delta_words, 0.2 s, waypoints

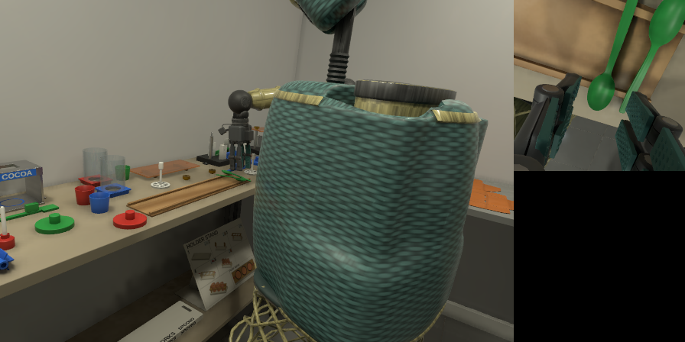R -29 324 1250, 10 99 -6, 51 0 86, 46. Base. Camera 404, 3 26 96, 99 -10 0

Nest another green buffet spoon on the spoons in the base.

R left 14 down 7 away 9 cw 1 close 26 B500500500
